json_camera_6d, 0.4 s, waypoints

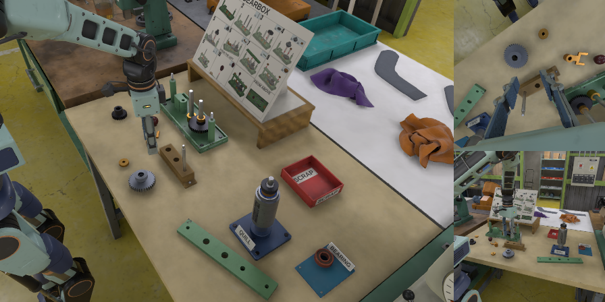R -208 -29 979, -4 70 71, -32 -68 66, 49. Base. Camera 826, 5 -70 -71
{"arm": {"position": [-0.208, -0.029, 0.979], "rotation": [-0.947, 0.199, -0.254, -0.320, -0.683, 0.656], "gripper": 0.049}, "base": [0.000, 0.000, 0.000]}

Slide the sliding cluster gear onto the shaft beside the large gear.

{"arm": {"position": [-0.239, 0.031, 0.977], "rotation": [-0.945, 0.196, -0.261, -0.323, -0.681, 0.658], "gripper": 0.049}, "base": [0.000, 0.000, 0.000]}
